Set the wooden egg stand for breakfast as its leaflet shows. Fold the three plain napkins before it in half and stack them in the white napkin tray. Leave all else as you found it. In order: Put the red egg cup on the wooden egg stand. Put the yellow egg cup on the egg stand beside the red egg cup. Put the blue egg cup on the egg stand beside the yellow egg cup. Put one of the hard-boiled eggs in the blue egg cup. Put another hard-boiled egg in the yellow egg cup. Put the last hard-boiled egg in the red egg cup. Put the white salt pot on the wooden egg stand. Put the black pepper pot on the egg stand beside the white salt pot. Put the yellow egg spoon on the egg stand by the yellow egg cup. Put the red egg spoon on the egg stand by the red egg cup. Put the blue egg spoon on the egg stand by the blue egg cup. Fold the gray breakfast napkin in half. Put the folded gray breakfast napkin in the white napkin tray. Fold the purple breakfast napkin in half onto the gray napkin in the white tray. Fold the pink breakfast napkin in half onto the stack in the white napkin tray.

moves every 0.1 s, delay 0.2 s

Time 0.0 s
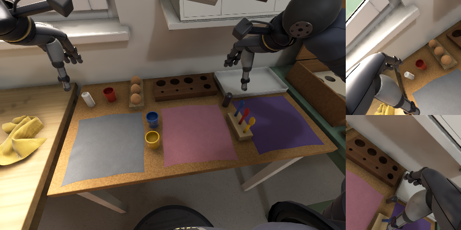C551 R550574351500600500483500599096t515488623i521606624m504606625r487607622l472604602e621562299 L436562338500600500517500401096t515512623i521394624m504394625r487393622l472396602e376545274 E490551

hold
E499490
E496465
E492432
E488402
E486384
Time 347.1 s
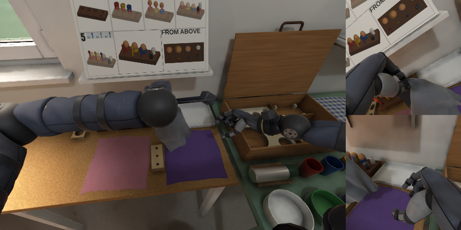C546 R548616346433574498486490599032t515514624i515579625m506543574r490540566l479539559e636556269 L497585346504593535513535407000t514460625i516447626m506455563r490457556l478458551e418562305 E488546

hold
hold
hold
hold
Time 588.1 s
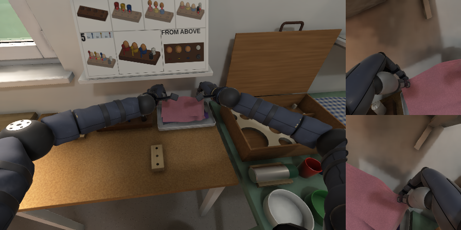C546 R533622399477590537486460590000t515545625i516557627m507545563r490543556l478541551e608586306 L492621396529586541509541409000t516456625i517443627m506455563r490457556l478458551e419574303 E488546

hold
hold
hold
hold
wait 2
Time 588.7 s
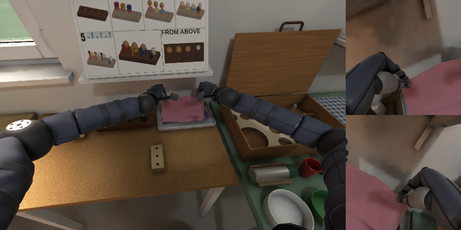C546 R533622399477590537486460590000t515545625i516557627m507545563r490543556l478541551e608586306 L492621396529586541509541409000t516456625i517443627m506455563r490457556l478458551e419574303 E488546

hold
hold
hold
hold
hold
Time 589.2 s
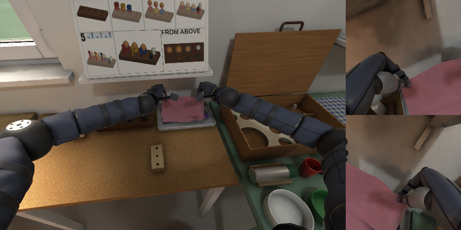C546 R533622400477590537486460590000t515545625i516557627m507545563r490543556l478541551e608586306 L492621396529586541509541409000t516456625i517443627m506455563r490457556l478458551e419574303 E488546

hold
hold
hold
hold
hold
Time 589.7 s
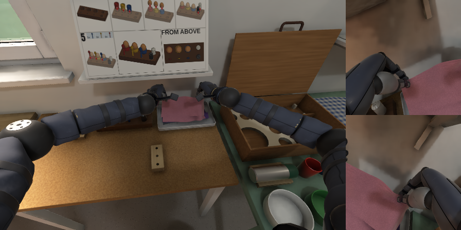C546 R533622399477590537486460590000t515545625i516557627m507545563r490543556l478541551e608586306 L492621396529586541509541409000t516456625i517443627m506455563r490457556l478458551e419574303 E488546

hold
hold
hold
hold
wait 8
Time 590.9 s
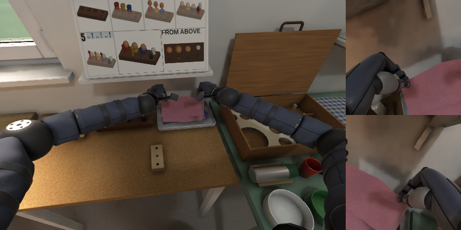C546 R533622399477590537486460590000t515545625i516557627m507545563r490543556l478541551e608586306 L492621396529586541509541409000t516456625i517443627m506455563r490457556l478458551e419574303 E488546

hold
hold
hold
hold
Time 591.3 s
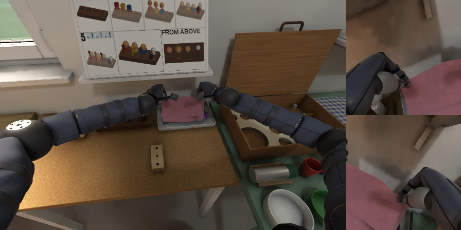C546 R533622399477590537486460590000t515545625i516557627m507545563r490543556l478541551e608586306 L492621396529586541509541409000t516456625i517443627m506455563r490457556l478458551e419574303 E488546

hold
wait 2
R500500499 L500500499
R501500497 L501500497
R502500495499499500500 L501500495
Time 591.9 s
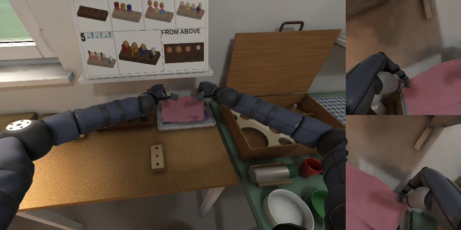C546 R533622399477590537485460590000t515545625i516557627m507545563r490543556l478541551e608586306 L493621396529586541509541409000t516456625i517443627m506455563r490457556l478458551e419574303 E488546

R502501494 L502500494
R501501493 L502500493499500500500
R502501492499500500500 L502500492
R503500491 L503500492499500500500
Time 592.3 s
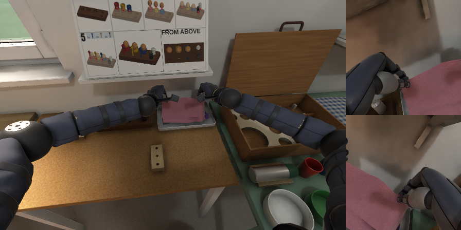C546 R534622397477591536485460591000t515545625i516557627m507545563r490543556l478541551e610585304 L493621394529587541509540409000t516456625i517443627m506455563r490457556l478458551e418575303 E488546

R502500491499501500500 L503500491
R502500491 L503499491
R503499491 L503499492499500500500e498496500
R503499492499500500500 L503499492
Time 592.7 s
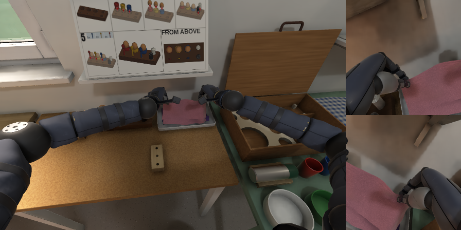C546 R535622393477591535486462591000t515545625i516557627m507545563r490543556l478541551e612585302 L494621390529587540509539408000t516456625i517443627m506455563r490457556l478458551e417575302 E488546

R503499492 L502498493499500500500
R502499492499501500500 L502498493
R502499494 L502498494
R502499495 L502499495
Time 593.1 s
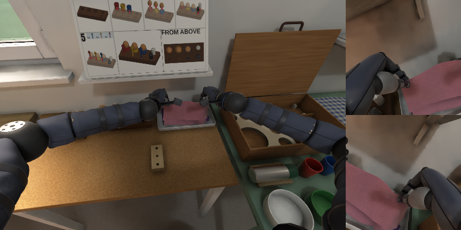C546 R536622389477591534486463592000t515545625i516557627m507545563r490543556l478541551e614584300 L496621386529588539509538408000t516456625i517443627m506455563r490457556l478458551e416574302 E488546

hold
R500500498
hold
hold
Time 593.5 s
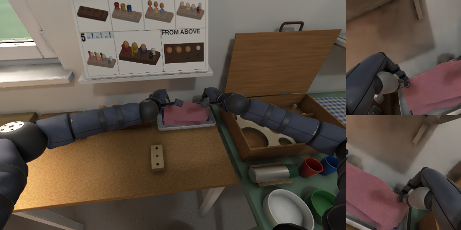C546 R537622388477591534487463592000t515545625i516557627m507545563r490543556l478541551e615583299 L496620385529588539509538408000t516456625i517443627m506455563r490457556l478458551e416574302 E488546

hold
hold
hold
hold
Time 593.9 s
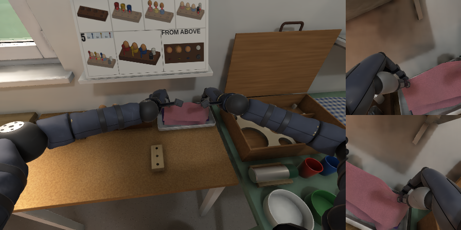C546 R537622388477591533487463592000t515545625i516557627m507545563r490543556l478541551e615583299 L496621385529588539509538408000t516456625i517443627m506455563r490457556l478458551e416574302 E488546

hold
hold
hold
hold
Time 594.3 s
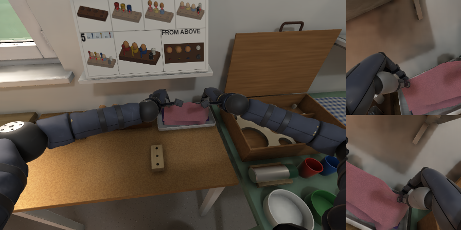C546 R537622388477591533487463592000t515545625i516557627m507545563r490543556l478541551e615583299 L496620385529588539509538408000t516456625i517443627m506455563r490457556l478458551e416574302 E488546

L500500499
hold
hold
hold
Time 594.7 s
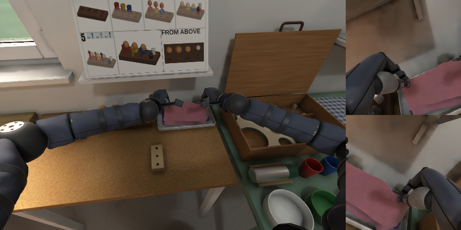C546 R537622388477591533487463592000t515545625i516557627m507545563r490543556l478541551e615583299 L496621385529588539509538408000t516456625i517443627m506455563r490457556l478458551e416574302 E488546

hold
hold
hold
L500499500
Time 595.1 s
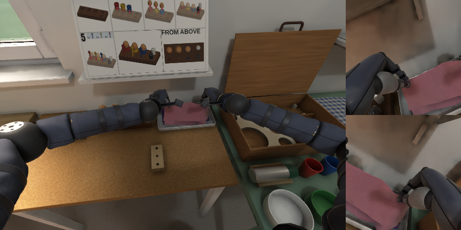C546 R537622388477591533487463592000t515545625i516557627m507545563r490543556l478541551e615583299 L496621385529588539509538408000t516456625i517443627m506455563r490457556l478458551e416574302 E488546

hold
hold
hold
hold
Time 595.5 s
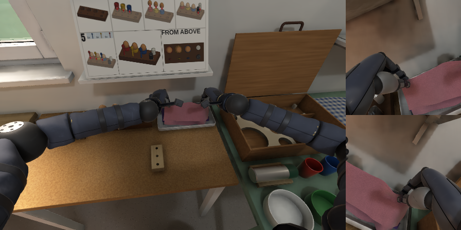C546 R537622388477591533487463592000t515545625i516557627m507545563r490543556l478541551e615583299 L496620385529588539509538408000t516456625i517443627m506455563r490457556l478458551e416574302 E488546

hold
hold
hold
hold
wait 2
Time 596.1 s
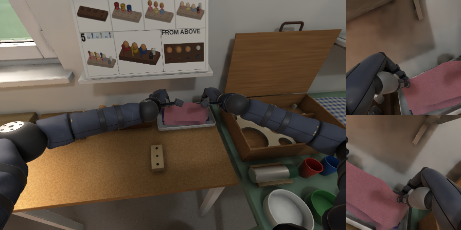C546 R537622388477591533487463592000t515545625i516557627m507545563r490543556l478541551e615583299 L496620385529588539509538408000t516456625i517443627m506455563r490457556l478458551e416574302 E488546

hold
hold
hold
hold
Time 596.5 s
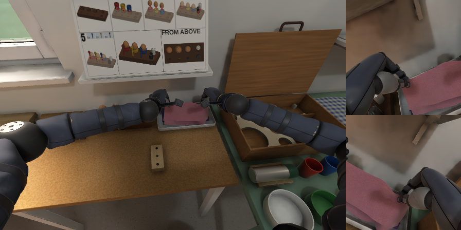C546 R537622388477591533487463592000t515545625i516557627m507545563r490543556l478541551e615583299 L496620385529588539509538408000t516456625i517443627m506455563r490457556l478458551e416574302 E488546

hold
hold
hold
hold
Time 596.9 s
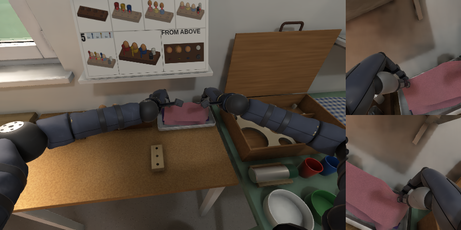C546 R537622388477591533487463592000t515545625i516557627m507545563r490543556l478541551e615583299 L496620385529588539509538408000t516456625i517443627m506455563r490457556l478458551e416574302 E488546

hold
hold
hold
hold
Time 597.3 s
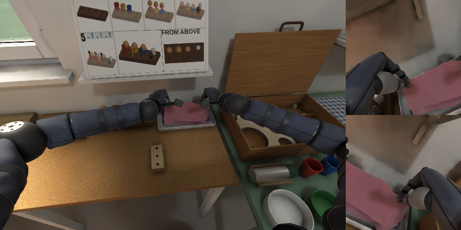C546 R537622388477591533487463592000t515545625i516557627m507545563r490543556l478541551e615583299 L496620385529588539509538408000t516456625i517443627m506455563r490457556l478458551e416574302 E488546

hold
hold
hold
hold
hold
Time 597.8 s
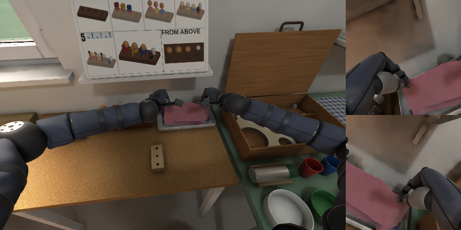C546 R537622388477591533487463592000t515545625i516557627m507545563r490543556l478541551e615583299 L496620385529588539509538408000t516456625i517443627m506455563r490457556l478458551e416574302 E488546

hold
R500499501
R499499502 L500499501
R499499502501500500500 L499498501
R499498503 L499497501501500500500
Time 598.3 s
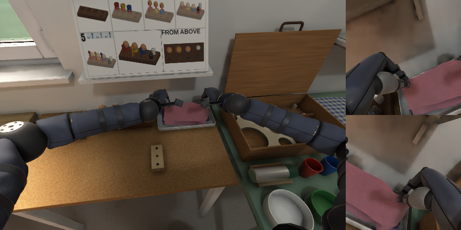C546 R537622388477591534487463592000t515545625i516557627m507545563r490543556l478541551e615583300 L496620385529588539509538408000t516456625i517443627m506455563r490457556l478458551e416574302 E488546

R498498504501499500500 L498497502
R498497505502499500500 L498497502502500500500
R499497506502499500500 L498496503
R498497506502499501500 L499497503502500500500
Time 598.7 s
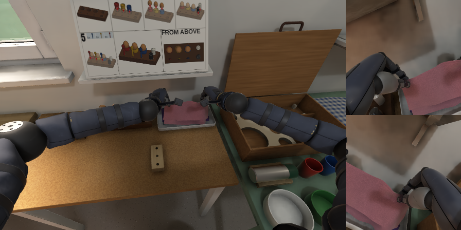C546 R536621390477591535486462591000t515545625i516557627m507545563r490543556l478541551e614584300 L496619386529587540509539408000t516456625i517443627m506455563r490457556l478458551e416574302 E488546

R498498505502499501500 L499497503502500501500
R498498505502499501500 L498498503502499501500
R498498506502499502500 L498497504502499501500
R498498505502499502500 L498498503502500502500
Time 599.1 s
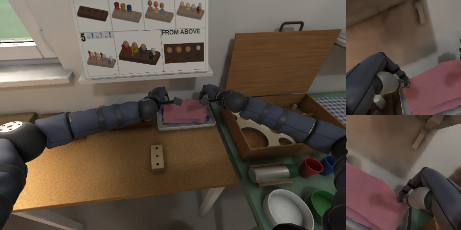C546 R536620392476590537485459590000t515545625i516557627m507545563r490543556l478541551e613584301 L495618387528586542508542410000t516456625i517443627m506455563r490457556l478458551e416574302 E488546

R499499504502499502500 L499498503502500502500
R499499504 L499499502502499501500
R499499503501499501500 L499499502
R499499502
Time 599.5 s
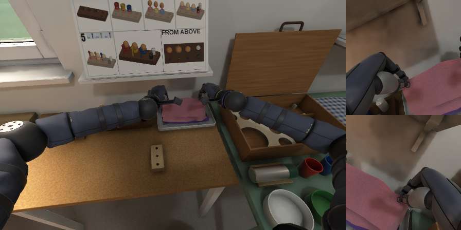C546 R535619395473588539485456588000t515545625i516557627m507545563r490543556l478541551e613585301 L494617389526585545508545411000t516456625i517443627m506455563r490457556l478458551e416574302 E488546

hold
R500499500
hold
hold
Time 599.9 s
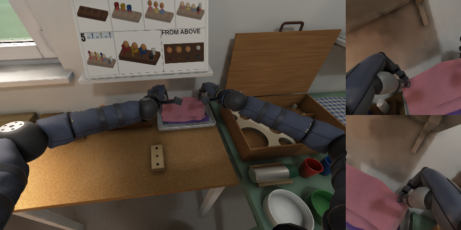C546 R534619396472587539484455588000t515545625i516557627m507545563r490543556l478541551e613585301 L494617390525585546509545411000t516456625i517443627m506455563r490457556l478458551e416574302 E488546

hold
hold
hold
hold
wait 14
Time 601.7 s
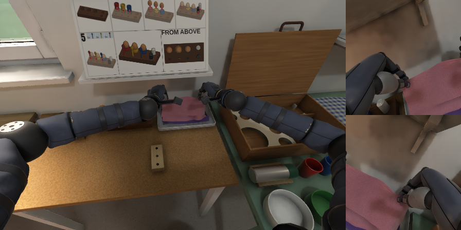C546 R534619396472587539484455588000t515545625i516557627m507545563r490543556l478541551e613585301 L494617390525585546509545411000t516456625i517443627m506455563r490457556l478458551e416574302 E488546

hold
hold
hold
hold
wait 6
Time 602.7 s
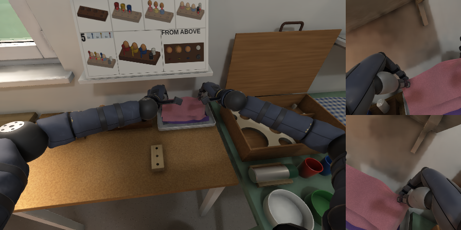C546 R534619396472587539484455588000t515545625i516557627m507545563r490543556l478541551e613585301 L494617390525585546509545411000t516456625i517443627m506455563r490457556l478458551e416574302 E488546

hold
hold
hold
hold
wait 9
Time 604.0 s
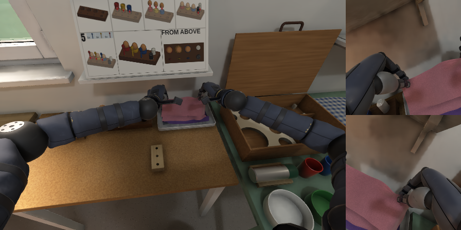C546 R534619396472587539484455588000t515545625i516557627m507545563r490543556l478541551e613585301 L494617390525585546509545411000t516456625i517443627m506455563r490457556l478458551e416574302 E488546

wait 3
R500500499
R500501498 L500501498
R500501498 L501502497
R501501497499500500500 L501503496499500500500e500497501
R501502496498500499500 L501503496498500500500
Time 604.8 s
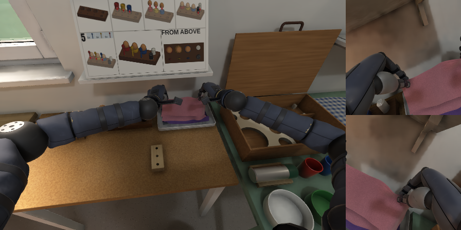C546 R534619395472587539484455588000t515545625i516557627m507545563r490543556l478541551e613585301 L494617389525585546509545411000t516456625i517443627m506455563r490457556l478458551e416575302 E488546

R501503495 L501503496
R500502496498500500500 L500504495498500500500
R500503496 L500505496498500500500
R500503497498500500500 L500505497498500500500
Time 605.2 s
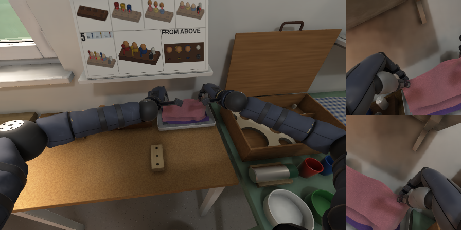C546 R535620393473589538484457589000t515545625i516557627m507545563r490543556l478541551e613584301 L495619387525586544509543410000t516456625i517443627m506455563r490457556l478458551e416574302 E488546

R500504498498501499500 L501506498498500500500
R501504499498501499500 L501505500498500500500
R500505500498501499500 L500505501498500499500
R500505501498501499500 L499505502498500499500
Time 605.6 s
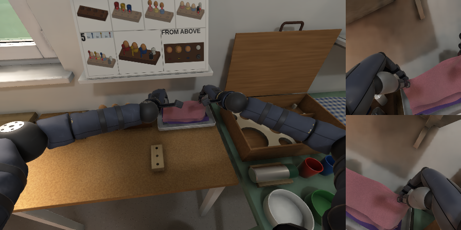C546 R535622392473590535484460590000t515545625i516557627m507545563r490543556l478541551e613584301 L495621386525587541509541409000t516456625i517443627m506455563r490457556l478458551e417574302 E488546

R499505502498501499500 L499505503498500499500
R500504503498502499500 L500505504498501499500
R500503503 L500504504
R500502502499501500500 L500503503499500499500
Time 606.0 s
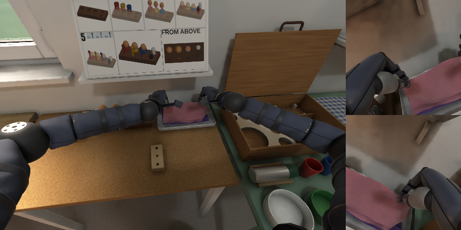C546 R535624393475591533485463592000t515545625i516557627m507545563r490543556l478541551e612585302 L495623387527588539509538408000t516456625i517443627m506455563r490457556l478458551e417575302 E488546

R500501501 L500502502
R500501501
hold
hold
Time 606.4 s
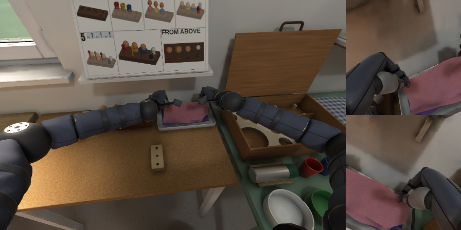C546 R535625394476592532487464593000t515545625i516557627m507545563r490543556l478541551e611585303 L495625389528589537509536407000t516456625i517443627m506455563r490457556l478458551e418575303 E488546

hold
hold
hold
hold
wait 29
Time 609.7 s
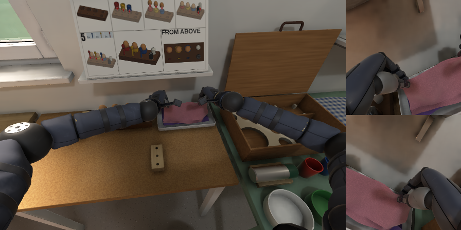C546 R535625394476592532487464593000t515545625i516557627m507545563r490543556l478541551e611585303 L495625388528589537509536407000t516456625i517443627m506455563r490457556l478458551e418575303 E488546

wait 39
R500499499
R500497499 L500498499
R500496499501500500500 L500496499
R500494498502500500500 L499493498502500500500
R500493497502499500500 L499492498
R500491497502499500500 L500491497502500501500
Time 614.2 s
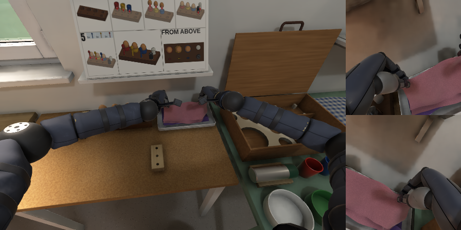C546 R535624393476591533487464592000t515545625i516557627m507545563r490543556l478541551e612585302 L495623388528588538509537407000t516456625i517443627m506455563r490457556l478458551e417575302 E488546

R500490496502500500500 L501489497503500501500
R501490495503500500500 L500489496503500500500e496494500
R501490494 L501489494
R501490492501500500500 L501490492501500500500
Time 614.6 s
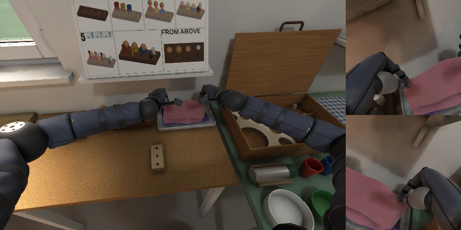C546 R535620392475590536486460591000t515545625i516557627m507545563r490543556l478541551e614584301 L495619387527587541509541409000t516456625i517443627m506455563r490457556l478458551e416573302 E488546

R502492489 L502492490
R503495486500501500500 L503494487
R503496484498502500500 L503495484498500499500
R504497481497502499500 L504496482497501499500
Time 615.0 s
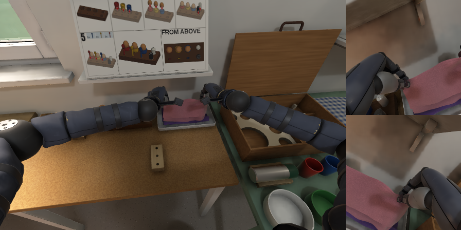C546 R536616388476590537486459590000t515545625i516557627m507545563r490543556l478541551e616582298 L495615383527586543509542410000t516456625i517443627m506455563r490457556l478458551e414572302 E488546

R504498479497502499500 L505497481497501499500e495494499
R504499480497502499500 L505497481497500500500e497494500
R504499481496502500500 L505497482496500500500
R505499482496502500500 L505497483496500500500
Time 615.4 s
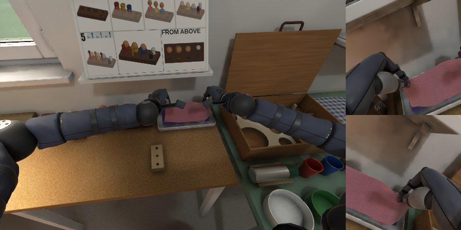C546 R538615379478591535489462592000t515545625i516557627m507545563r490543556l478541551e620580295 L497614375529587539509538408000t516456625i517443627m506455563r490457556l478458551e412571301 E488546

R505499483496502500500 L505497483496500501500
R505500484496503500500 L505496484495500501500
R505501485495502501500 L506496486495499501500
R505502486495502502500 L507495487495499502500
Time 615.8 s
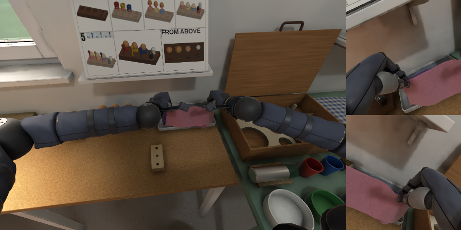C546 R540615371479593530492468594000t515545625i516558627m507545563r490543556l478541551e623577292 L500612367528590534509533406000t516456625i517443627m506455563r490457556l478458551e412569301 E488546

R505502487495502502500 L507495487495499503500e507489505
R505502488495502502500 L507495488495500503500
R505502489495502502500 L506496489495500503500
R504502490496501502500 L505496490496499502500
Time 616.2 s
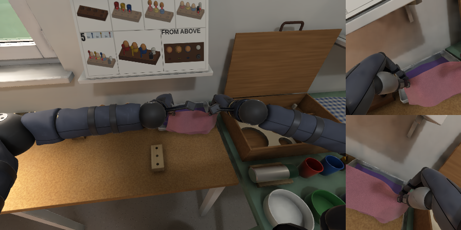C546 R542615365477594524496475597000t515545625i516558627m507545563r490543556l478541551e625575289 L502610361524593527509526404000t516456625i517443627m506455563r490457556l478458551e415566303 E488546

R503502491497501502500 L504497491496499502500
R503501493497501501500 L503498494
R502500496 L502498496498500501500
R501500498499500500500
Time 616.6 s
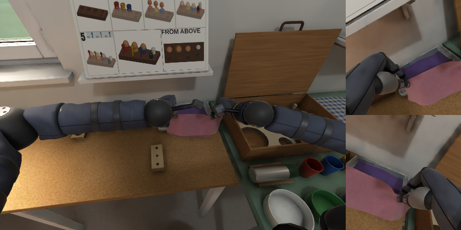C546 R544616361474595519499480598000t515545625i516558627m507545563r490543556l478541551e627573287 L504609357521595522509520403000t516456625i517443627m506455563r490457556l478458551e417564304 E488546

Rt503525490 L501499499
R500500499
hold
hold
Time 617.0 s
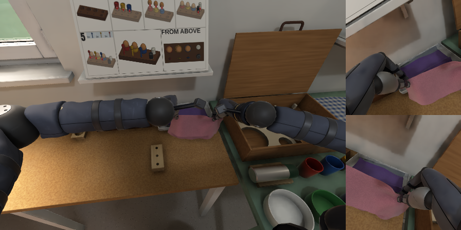C546 R544616360474595518499481598000t515545625i516558627m507545563r490543556l478541551e628572286 L505608356521596521509519402000t516456625i517443627m506455563r490457556l478458551e418564305 E488546

hold
hold
hold
hold
hold
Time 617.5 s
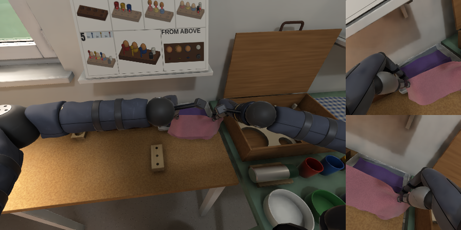C546 R544616360474595518499481598000t515545625i516558627m507545563r490543556l478541551e627572286 L505608356521596521509519402000t516456625i517443627m506455563r490457556l478458551e418564305 E488546

hold
hold
hold
hold
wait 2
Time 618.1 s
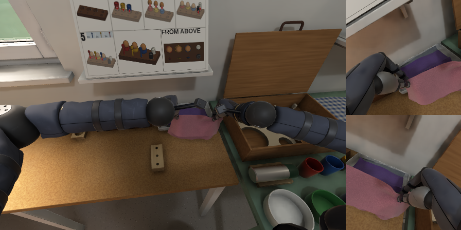C546 R544616360474595518499481598000t515545625i516558627m507545563r490543556l478541551e627572286 L505608356521596521509519402000t516456625i517443627m506455563r490457556l478458551e417564305 E488546

hold
hold
hold
hold
hold
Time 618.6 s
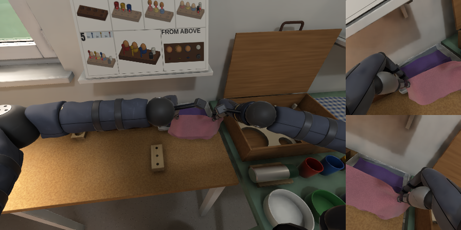C546 R544616360474595518499481598000t515545625i516558627m507545563r490543556l478541551e627572286 L505608356521596521509519402000t516456625i517443627m506455563r490457556l478458551e417564305 E488546

hold
hold
hold
hold
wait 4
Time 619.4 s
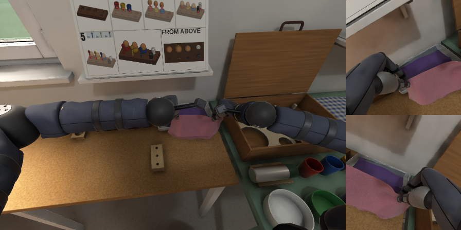C546 R544616360474595518499481598000t515545625i516558627m507545563r490543556l478541551e627572286 L505608356521596521509519402000t516456625i517443627m506455563r490457556l478458551e417564305 E488546

hold
hold
hold
hold
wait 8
